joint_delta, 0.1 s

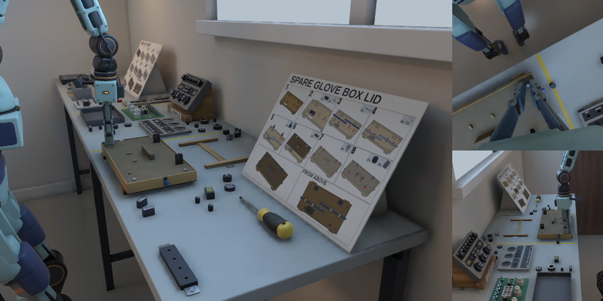R joints 7 22 13 139 -4 22 -158, 333 45 57, -4 6 -100, 22 97 5, 13. Torso joints 417. Base. Camera 143 -1172 422, 41 85 -33, 90 -44 -1

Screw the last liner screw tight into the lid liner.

R499500499500502499503495 B500500500
